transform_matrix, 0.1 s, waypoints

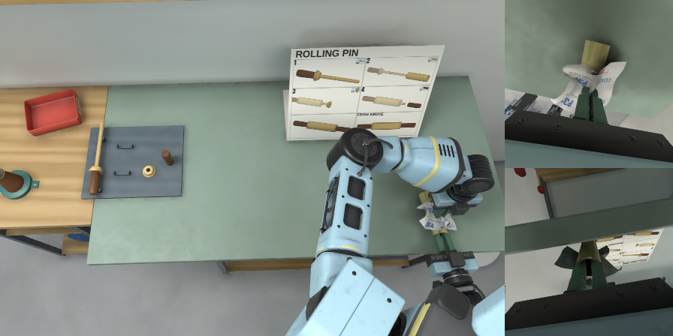R 436 97 42, 71 68 -18, -70 71 -6, 11. L 470 126 66, -13 -14 -98, 69 -73 1, 4. Base. Camera -76 362 1097, 29 23 -93, 63 -78 0
right matrix: -0.090 -0.698 0.711 0.436 -0.169 0.714 0.679 0.097 -0.981 -0.059 -0.182 0.042; gripper: 0.011
left matrix: 0.715 0.686 -0.133 0.470 0.672 -0.727 -0.142 0.126 -0.194 0.013 -0.981 0.066; gripper: 0.004
base: 0.000 0.000 0.000

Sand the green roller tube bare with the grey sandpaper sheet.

right matrix: -0.109 -0.698 0.708 0.436 -0.162 0.715 0.680 0.098 -0.981 -0.041 -0.191 0.042; gripper: 0.022
left matrix: 0.709 0.691 -0.139 0.490 0.677 -0.723 -0.142 0.146 -0.198 0.007 -0.980 0.056; gripper: 0.005
base: 0.001 0.000 0.000
